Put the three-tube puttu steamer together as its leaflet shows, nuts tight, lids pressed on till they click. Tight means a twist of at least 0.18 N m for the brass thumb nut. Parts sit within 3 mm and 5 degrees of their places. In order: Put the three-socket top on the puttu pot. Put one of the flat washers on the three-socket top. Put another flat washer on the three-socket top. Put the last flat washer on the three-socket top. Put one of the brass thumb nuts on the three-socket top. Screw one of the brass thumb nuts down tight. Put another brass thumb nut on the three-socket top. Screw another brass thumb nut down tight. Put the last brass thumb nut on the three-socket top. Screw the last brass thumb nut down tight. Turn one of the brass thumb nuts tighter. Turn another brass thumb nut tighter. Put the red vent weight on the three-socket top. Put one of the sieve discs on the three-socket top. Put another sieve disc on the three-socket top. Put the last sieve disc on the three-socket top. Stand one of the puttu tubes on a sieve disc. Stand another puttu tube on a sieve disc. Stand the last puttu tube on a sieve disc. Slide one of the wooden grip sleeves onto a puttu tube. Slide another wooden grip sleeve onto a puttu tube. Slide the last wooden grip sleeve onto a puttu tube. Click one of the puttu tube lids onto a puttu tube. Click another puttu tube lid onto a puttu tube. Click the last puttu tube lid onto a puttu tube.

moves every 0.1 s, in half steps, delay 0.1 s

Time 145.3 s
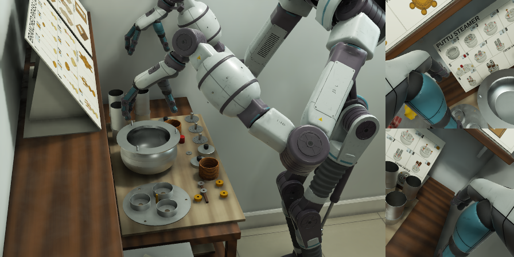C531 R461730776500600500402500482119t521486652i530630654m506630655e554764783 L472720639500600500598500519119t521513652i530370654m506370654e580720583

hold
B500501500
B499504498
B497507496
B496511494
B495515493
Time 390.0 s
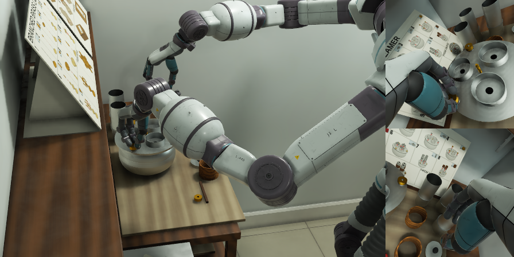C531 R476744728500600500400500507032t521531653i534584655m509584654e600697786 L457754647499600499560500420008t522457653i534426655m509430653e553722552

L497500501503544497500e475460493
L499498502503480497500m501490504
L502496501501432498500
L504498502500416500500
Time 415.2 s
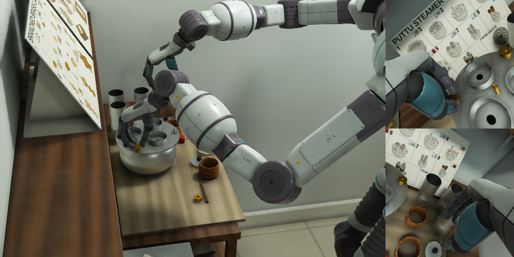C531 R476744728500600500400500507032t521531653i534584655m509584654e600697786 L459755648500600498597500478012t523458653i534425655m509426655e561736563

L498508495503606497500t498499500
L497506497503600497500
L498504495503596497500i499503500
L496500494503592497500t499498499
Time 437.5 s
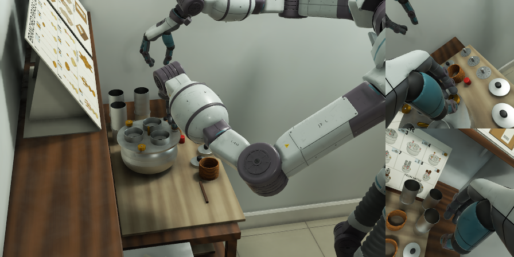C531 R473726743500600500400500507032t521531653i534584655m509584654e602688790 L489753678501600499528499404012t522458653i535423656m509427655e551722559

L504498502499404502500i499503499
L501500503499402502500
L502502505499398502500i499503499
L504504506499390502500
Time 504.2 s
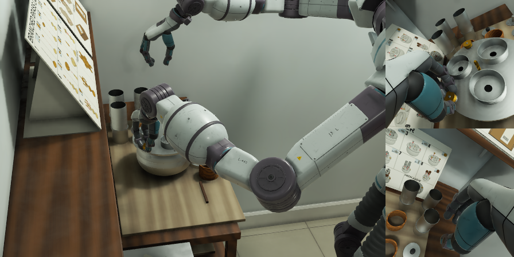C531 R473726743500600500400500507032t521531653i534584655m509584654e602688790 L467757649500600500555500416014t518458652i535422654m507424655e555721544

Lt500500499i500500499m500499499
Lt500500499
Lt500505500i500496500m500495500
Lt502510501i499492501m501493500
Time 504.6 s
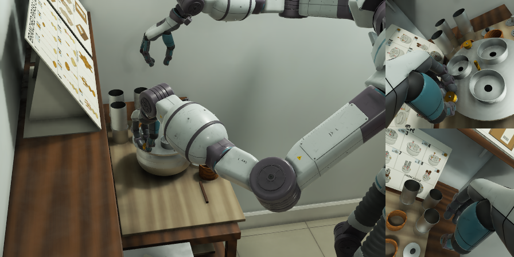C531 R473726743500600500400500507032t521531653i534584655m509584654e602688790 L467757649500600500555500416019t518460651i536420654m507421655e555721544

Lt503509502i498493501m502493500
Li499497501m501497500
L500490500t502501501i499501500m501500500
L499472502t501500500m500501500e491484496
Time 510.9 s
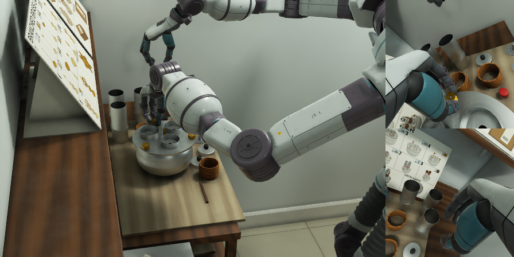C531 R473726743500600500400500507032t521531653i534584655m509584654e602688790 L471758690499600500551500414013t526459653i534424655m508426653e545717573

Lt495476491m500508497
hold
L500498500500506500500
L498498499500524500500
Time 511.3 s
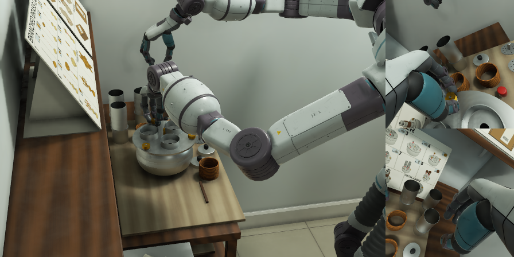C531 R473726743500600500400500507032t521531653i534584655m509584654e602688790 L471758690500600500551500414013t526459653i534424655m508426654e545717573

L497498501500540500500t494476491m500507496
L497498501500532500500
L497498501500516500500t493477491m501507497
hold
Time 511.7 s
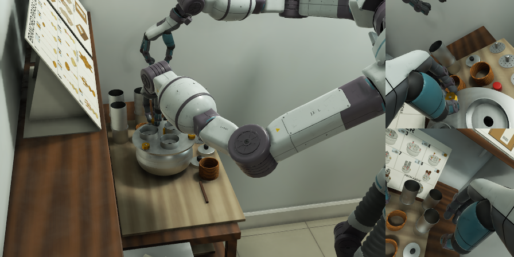C531 R473726743500600500400500507032t521531653i534584655m509584654e602688790 L470758690500600500534500406013t526459653i534424655m508426653e544715575

Lt492475490i497516494
hold
L500498500500514500500
L498498499500534500500
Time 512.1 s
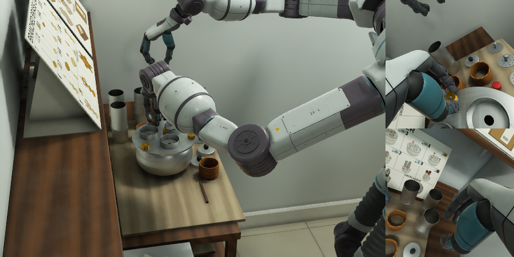C531 R473726743500600500400500507032t521531653i534584655m509584654e602688790 L470758690500600500533500405014t526459653i534424655m509426654e544715575

L498498499500538500500
L497498501500524500500
Lt491475490i497517494
hold
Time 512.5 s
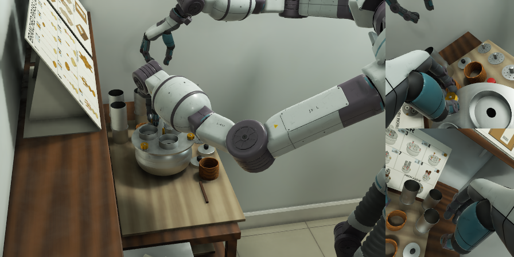C531 R473726743500600500400500507032t521531653i534584655m509584654e602688790 L470758690500600501515501401014t526459653i534423655m509426654e543714578

hold
Lt490474490m500508496
L499500497500512500500
L498500499500526500500
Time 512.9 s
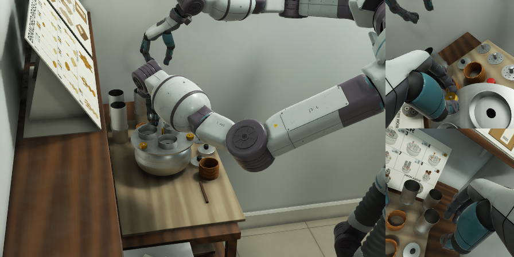C531 R473726743500600500400500507032t521531653i534584655m509584654e602688790 L470758690500600501513501401014t525459653i534423655m509426654e543714578

L498498499500528500500
L500498500500518500500t501479492i497519493m500506497
hold
Lt509485496i496520493m500504499
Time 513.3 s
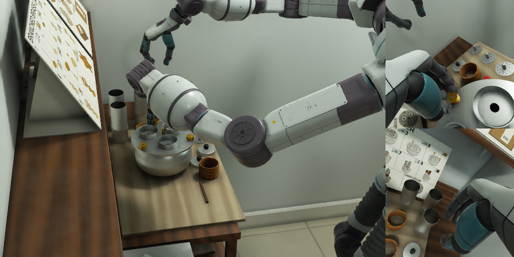C531 R472726743500600500400500507032t521531653i534584655m509584654e602688790 L470758690500600501500501400001t509450649i535425655m509431651e542712581

Lt511489498i496518495m499505499
Lt508492499i497513496m499503499
Lt502497499i499504498m500500499
Lt499499499i501499499m501498500
Lt500500499m501498500
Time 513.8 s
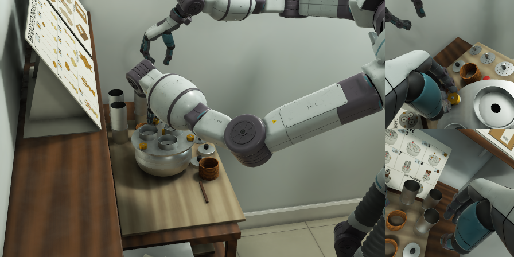C531 R473726743500600500400500507032t521531653i534584655m509584654e602688790 L470757690499600501500501400003t509451649i534424655m509432651e542712581

Li500500499m500498500
Lt500501500i499500500m500498500
Lt500503500i499498500m500496500
Lt504509502i499496500m500491502
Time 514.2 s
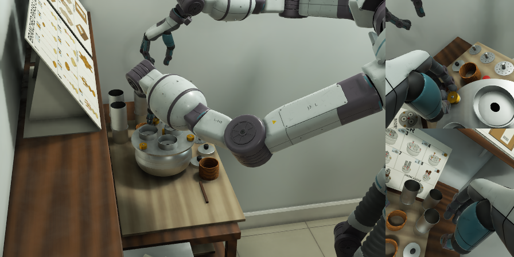C531 R473726743500600500400500507032t521531653i534584655m509584654e602688790 L470758690500600501500501400007t509452649i535421655m509429651e542712581

Lt509512503i499496499m500490502
Lt509510503i499498500m500493502
Lt507506502
Lm500499501
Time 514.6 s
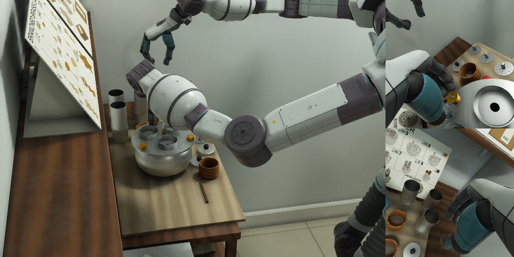C531 R473726743500600500400500507032t521531653i534584655m509584654e602688790 L470758690500600501500501400025t519464652i534418655m509419653e542712581

L500498500t502501501i500501500
L500484500m500499501
L500472500498496499500t501500501
L504472502498468499500
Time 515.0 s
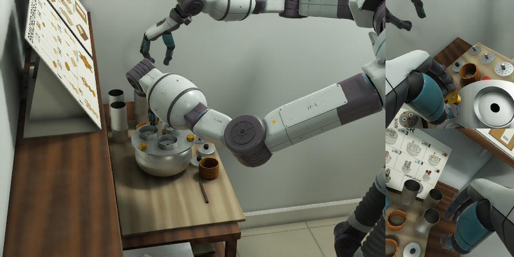C531 R473726743500600500400500507032t521531653i534584655m509584654e602688790 L470755690500600501501501400027t520465653i534418655m509418654e541711581

L512484503500438500500e515524457
L513494501500418500500e523536455
L508494502501414503500
L503496503501412503500
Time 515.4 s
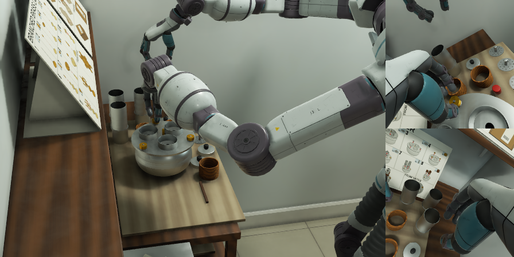C531 R473726742500600500400500507032t521531653i534584655m509584654e602688790 L472752690500600500549500413027t521465654i534418655m509418655e544716574

L503502503499410502500
L503502503499408502500
L501500503499406502500
L501500503499404502500e509522568
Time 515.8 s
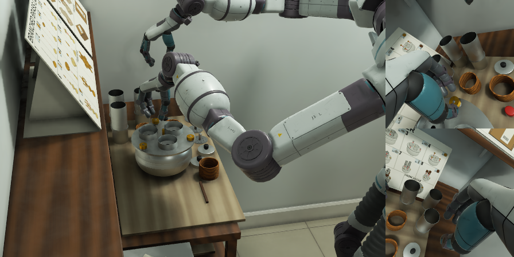C531 R473726743500600500400500507032t521531653i534584655m509584654e602688790 L472752690500600501591500458027t521465654i534418655m509418655e548722578

L501500503497402501500
L500500504497420503500
L502500505497456503500
hold
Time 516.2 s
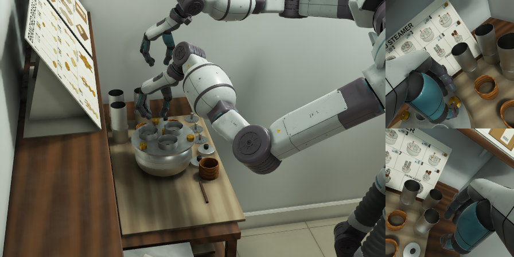C531 R473726743500600500400500507032t521531653i534584655m509584654e602688790 L472752691500600501600500510027t521465654i534418655m509418655e549725592

L501502498496498500500
hold
hold
L501506498500500500500
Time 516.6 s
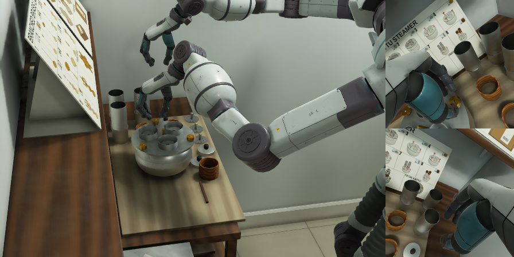C531 R473726742500600500400500507032t521531653i534584655m509584654e602688790 L472752691500600499599500511027t521465654i534418655m509418655e549725592

L501514498
L500520496501500498500
L500522496
L499518497
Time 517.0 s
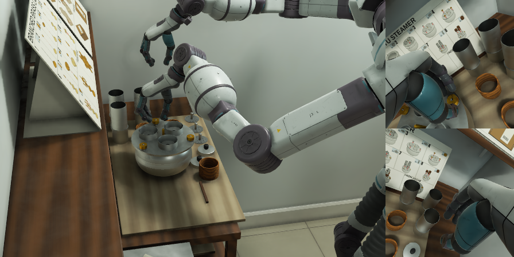C531 R473726743500600500400500507032t521531653i534584655m509584654e602688790 L472756690500600500599500511027t521465654i534418655m509418655e550726592

L500516500
hold
hold
hold
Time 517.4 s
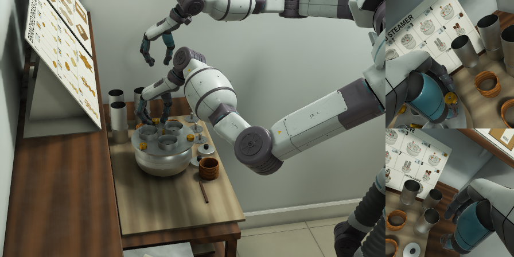C531 R473726743500600500400500507032t521531653i534584655m509584654e602688790 L472758690500600500599500511027t521465654i534418655m509418655e551727592

hold
Lt501497500i500502500m500502500
L501502498500502500500t501493500i500505500m500505500
Li500505500m500505500
L500500500500502500500t500499500i500505500m500505500
L500500500502502501500t500497499i500502500m500501500
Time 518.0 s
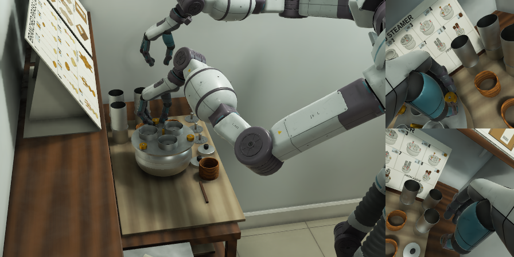C531 R473726743500600500400500507032t521531653i534584655m509584654e602688790 L472758690500600500600500510019t522461654i534422655m509422655e551727591

L500500500502508501500t501484495i499507497m499506497e497496488
L500500500500530500500t503471489i498513495m499511494e494492464
L498500499500556500500t504467487i497516494m499514493
L499498497500572500500t504465486i497517494m499515494
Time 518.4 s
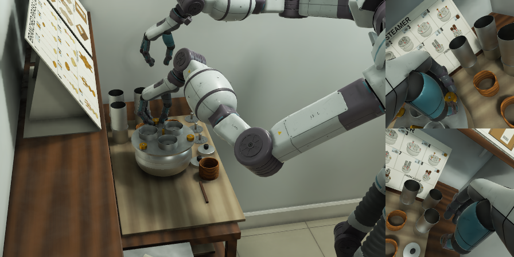C531 R473726743500600500400500507032t521531653i534584655m509584654e602688790 L472758690500600500600500496014t522459653i534423654m509424654e550726585

L499498497502572501500t503465485i497518493m499515493
L498498499502548501500i497519493
Lt498468486m500512494
Lt495470487i497519493m500510495
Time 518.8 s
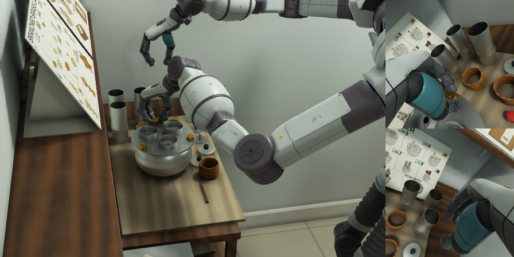C531 R473726742500600500400500507032t521531653i534584655m509584654e602688790 L472758689499600499591500458011t528456652i534423654m508427653e549724577

Lt494471488i497518494m500509496
Lt494473489i497517494
Lt493474489i496516494m500508496
L499498502500512500500t493476491i496515495e493490490
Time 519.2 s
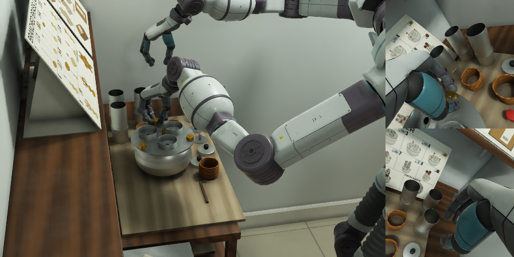C531 R473726743500600500400500507032t521531653i534584655m509584654e602688790 L472758690500600500591500458011t527456653i535423654m508427653e549724577

L500498500500534500500t492476491i497515495m501507497
L498498499500538500500
L496498498501524498500t492476491
Lt491476491m500505498
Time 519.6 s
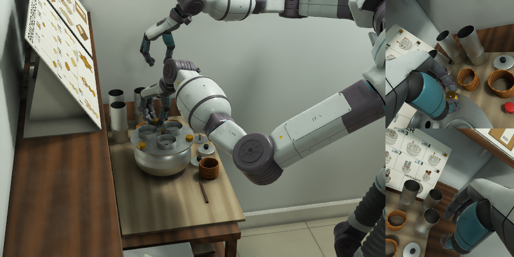C531 R473726743500600500400500507032t521531653i534584655m509584654e602688790 L472758690500600500581500442012t527457653i535422655m509428653e548722574

Lt490477491i497515495m500504498
hold
R501502498t500502500i500499500m500499500 Lt494484494i498511496m500503498
R507516485498494499500 Lt498494498i500504499m500501499
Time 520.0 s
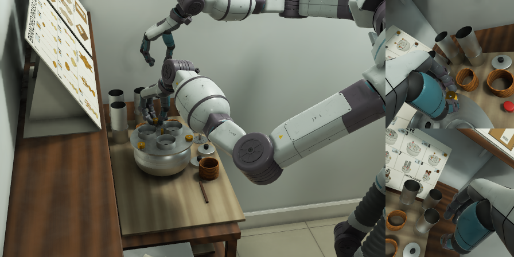C531 R473726743500600500400500507032t521532653i534584655m509584654e602688790 L472758690500600500581500442012t526458653i534422655m508428653e548722574

R514534474497490501500 Lt501500500i501500500m501500500
R525554461496484500500 Lt500501500m500499500
R531564452496480500500 Li499499500
R535574443494476499500 L502500501t498500500i499499500m500498500
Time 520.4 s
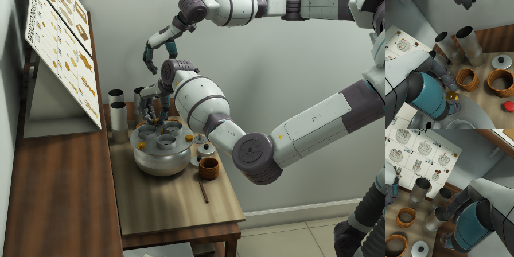C531 R477736735500600498400500497029t521533653i534583655m509583654e604692791 L472758690500600500581500441016t528460653i535420655m508427653e547722574

R538582436494476499500 Lt498502500i499497500m500496500
R540586432492474498500e517530497 Lt497507500i500494500m500491501
R540586432492472498500e515530496 L500496500t495510499i499493499m501488501
R539584434492472498500e512530492 L500474500t496506500i499497500m501492501
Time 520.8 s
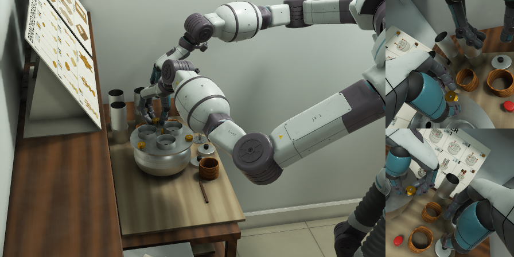C531 R484752722502600494402500478029t521533653i534583655m509583654e608699790 L472758690500600500581500441030t524466653i534414655m508418654e548722574

R540588432492474498500e509536489 L500452496i500501500m501498501
R536580440494476499500 L503428479i500503500
R533574447495478498500 L507430455500500500500m500501500
R525564461495482498500 L513452424
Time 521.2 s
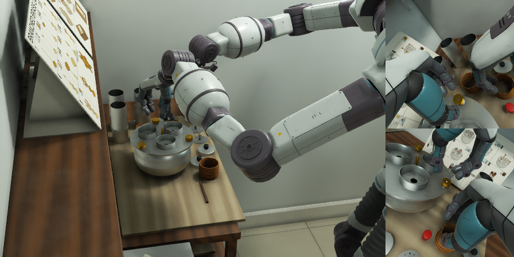C531 R492769710504599491408501462029t521533653i534583655m509583654e609706787 L473746686500600500581500441033t522469653i534416655m509416655e546718570

R516552470496486498500 L514478401
R509542484 L518498389e527502398
R502528492 L518500387e530498397
R500514500 L518500387e535496399
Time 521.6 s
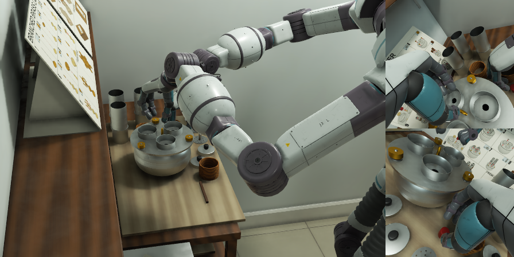C531 R494778705506599490410501456029t521533653i534583655m509583654e609710785 L476743665499600500581501441033t522469653i534416655m509416654e550718551

L518502387e540496402
L518502387e542492403
L517502387e545488406
L517502387e549486408
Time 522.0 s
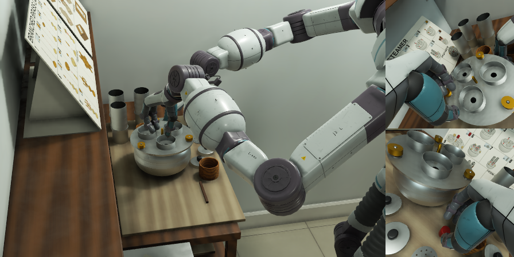C531 R494778705506599490410501456029t521533653i534583655m509583654e609710785 L479743643499600500581501441033t522469653i534416655m509416654e559716531

L516500388e552482410
L518502389e553480412
L519504390e557476414
L518500389
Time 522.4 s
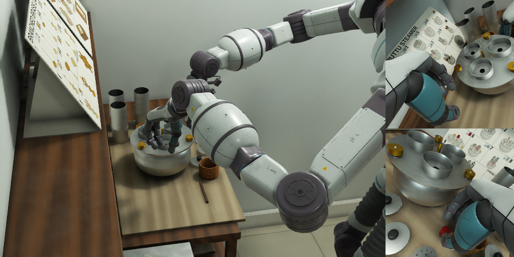C531 R494778705506599490410501456029t521533653i534583655m509583654e609710785 L483743620499600500581501441033t522469653i534416655m509416654e570713513

L518500389
L517502387
L518502389
L515498399
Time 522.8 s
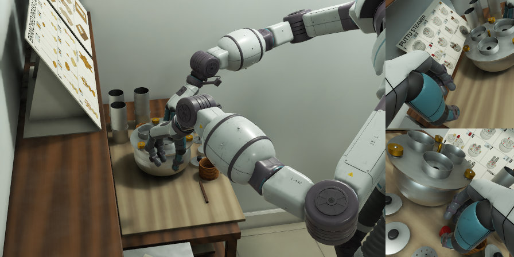C531 R494778705506599490410501456029t521533653i534583655m509583654e609710785 L486744598500600500581501441033t522469653i534416655m509416654e583706497

L513500414
L511502432
L508502453
L505500476
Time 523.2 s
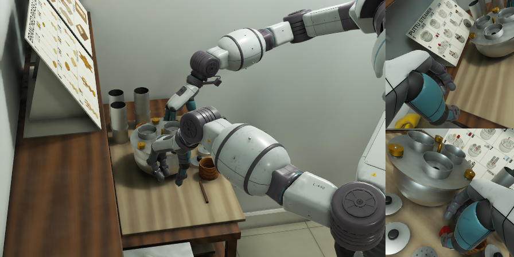C531 R494778705506599490410500456029t521533653i534583655m509583654e609710785 L489744583500600501581501441033t522469653i534416655m509416654e592700489

L500500491
hold
hold
L500500500
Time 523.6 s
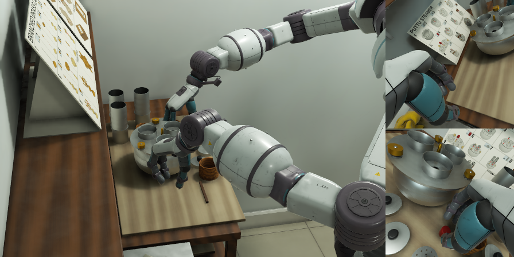C531 R494778705506599490410501456029t521533653i534583655m509583654e609710785 L489744582500600500581500441033t522469653i534416655m509416654e592699488

R499508502
R500526504497498501500
R500540504
R501542503
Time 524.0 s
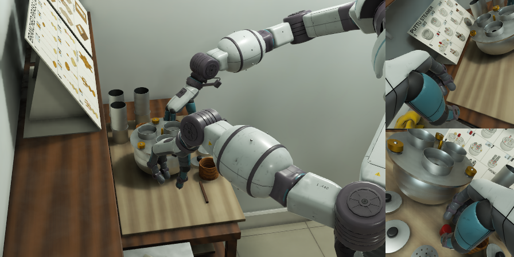C531 R494783706506599489410500455029t521533653i534583655m509583654e609712785 L489744582500600500581500441033t522469653i534416655m509416654e592699488

R500528500
R500516500
R500504500
hold
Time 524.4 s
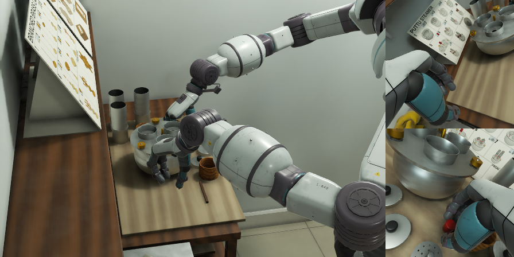C531 R494787706505599488411500455029t521533653i534583655m509583654e610713784 L489744582500600500581500441033t522469653i534416655m509416654e592699488

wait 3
Rt500504500i500496500m500497500
Rt500505500i500494500m500496500
Rt500505500i500494500m500495500
Rt500505500i500494500m500495500
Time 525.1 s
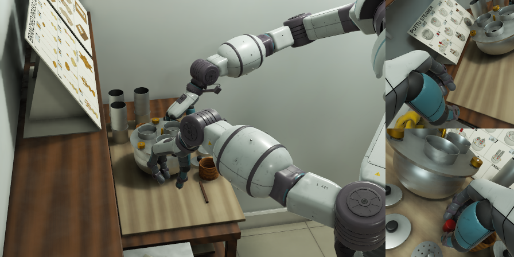C531 R494787706505599489410500455022t521537653i534579655m509580654e610713784 L489744582500600500581500441033t522469653i534416655m509416654e592699488

Rt500505500i500494500m500495500
Rt500499500i500499499m500495500
Rt501504498i499497498m500499499
Rt501510497i499495498m500498498
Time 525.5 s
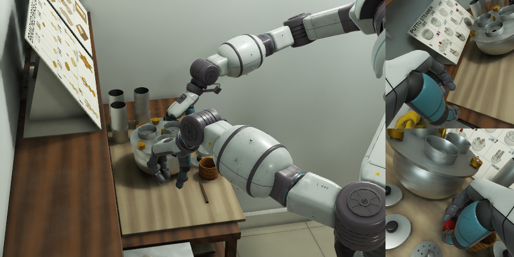C531 R494786706505599489410500455018t521538654i534575655m509575655e610713784 L489744582500600500581500441033t522469653i534416655m509416654e592699488

hold
hold
R500492500
R500478500
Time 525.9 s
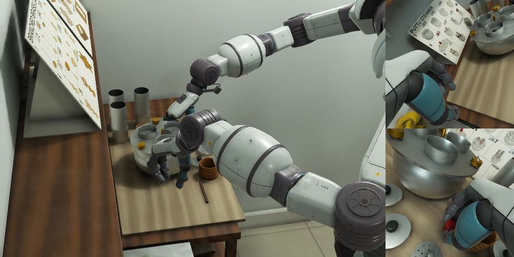C531 R494787706505599489410500455016t521540653i534575655m509577654e610713784 L489744582500600500581500441033t522469653i534416655m509416654e592699488

R500456500e497478512
R500440500m500497499e496470514
R498422499t501509498i499494499m499496499
R498408499t502510497i499494498
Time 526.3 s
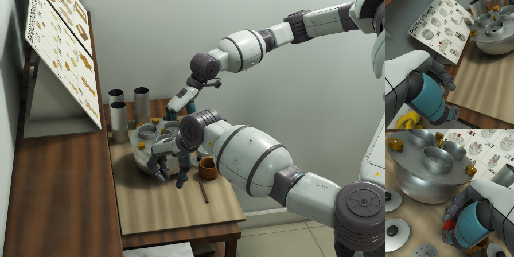C531 R494777706505599489410499456016t521540653i534575655m509577654e609708786 L489743582500600500581500441033t522469653i534416655m509416654e592699488

R497398492500492500500t502511497i499493498m500495498
R491394481500478500500
R483402461501464498500
R472416441501456498500t501511497
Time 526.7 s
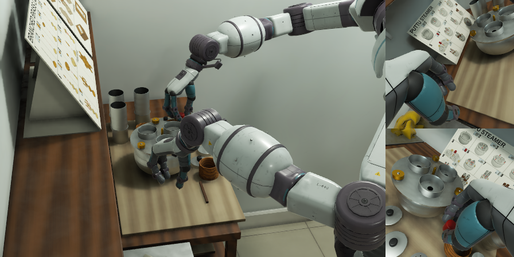C531 R493757704506599489415499448015t521541653i534575655m509576654e605701787 L489743582500600500581500441033t522469653i534416655m509416654e592699488

R462438419498454499500e413488449
R456462405498452499500e405496433
R456482403500454500500
R459490407500458500500
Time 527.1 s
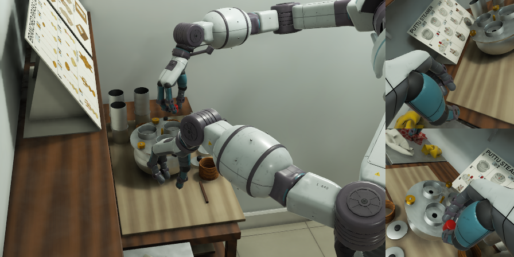C531 R486746688509599492436500423015t521541653i534575655m509576654e587701774 L489744582500600500581500441033t522469653i534416655m509416654e592699488

R464498420500464500500
R472502432500470500500
R478504452500478500500
R486508467500488500500
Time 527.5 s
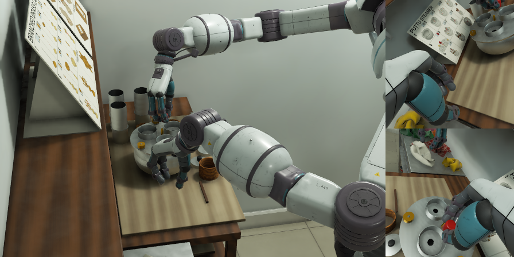C531 R479746672511599494456500410015t521541653i534575655m509576654e574702760 L489744582500600500581500441033t522469653i534416655m509416654e592699488

R493508486
R498502495
R500498500499500502500
hold
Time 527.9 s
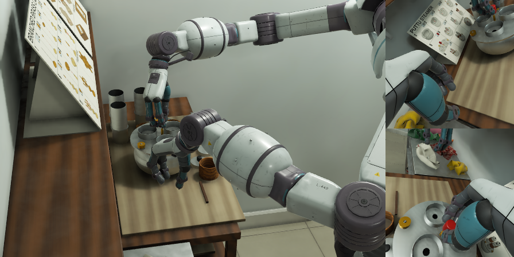C531 R478747670511599495459500409015t521541653i534575655m509576654e573702758 L489744582500600500581500441033t522469653i534416655m509416654e592699488

hold
R501508498
R503516499
R503520499
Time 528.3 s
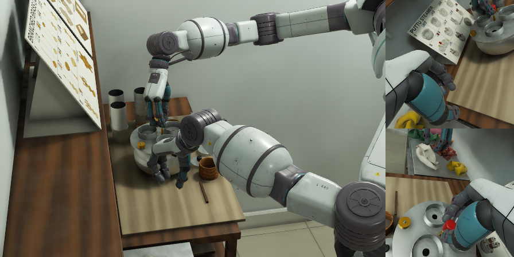C531 R478748669511599495460499409015t521541653i534575655m509576654e573703758 L489744582500600500581500441033t522469653i534416655m509416654e592699488

R502514501
R500508500e500496500
hold
hold
